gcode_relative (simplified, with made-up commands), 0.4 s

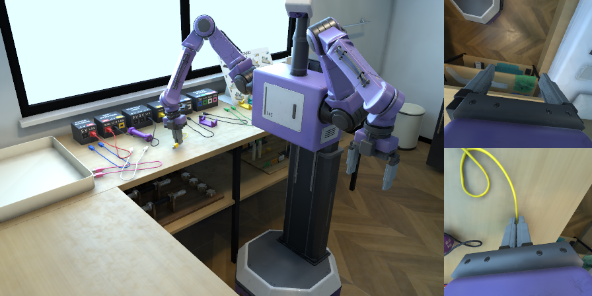R 306 -450 29, -10 10 -99, -45 88 13, 6. L 329 486 277, 0 0 -100, 0 100 0, 94. Base. Camera 1193 913 801, -58 -68 -45, -77 64 0

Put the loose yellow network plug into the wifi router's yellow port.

T1 G91 G1 X-3.0 Y7.0 Z1.9 A7.9 B5.7 C3.2 S0.3
